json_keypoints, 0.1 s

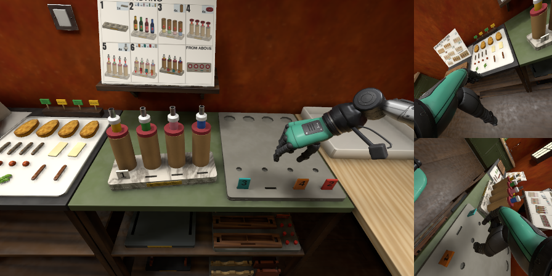R 416 -405 149, 24 -7 -97, 34 94 2, 32, tips 15 14 124, 15 79 125, 6 44 74, -10 40 66, -22 39 60. L 431 369 242, 0 0 -100, -100 0 0, 96, tips 15 12 123, 21 -106 124, 4 -106 125, -13 -107 122, -28 -104 102. Base. Head -22 33. Camera 126 -33 536, 72 -31 -62, -37 -93 4
{"right": {"points": [387.2, -397.0, 264.8, 407.4, -429.9, 148.2, 425.1, -380.8, 149.1], "thumb": [14.9, 14.1, 124.1], "index": [14.9, 79.0, 125.4], "middle": [6.1, 43.5, 74.0], "ring": [-9.9, 40.0, 66.1], "little": [-21.5, 39.4, 59.6]}, "left": {"points": [430.6, 369.4, 361.7, 372.6, 369.4, 241.7, 488.6, 369.3, 241.7], "thumb": [15.1, 12.0, 123.1], "index": [21.1, -105.7, 124.2], "middle": [4.0, -106.2, 125.3], "ring": [-12.5, -106.9, 121.5], "little": [-28.1, -104.4, 102.2]}, "base": [0.0, 0.0, 0.000], "head": [-0.376, 0.580]}

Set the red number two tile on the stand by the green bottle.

{"right": {"points": [372.8, -451.4, 262.5, 387.5, -483.7, 145.0, 405.8, -434.4, 145.4], "thumb": [14.9, 14.1, 124.2], "index": [14.9, 79.1, 125.4], "middle": [6.2, 44.2, 73.4], "ring": [-9.9, 40.1, 65.5], "little": [-21.4, 38.6, 58.9]}, "left": {"points": [430.8, 369.3, 361.7, 372.8, 369.3, 241.7, 488.8, 369.2, 241.7]}, "base": [-0.1, 0.1, 0.000], "head": [-0.374, 0.578]}
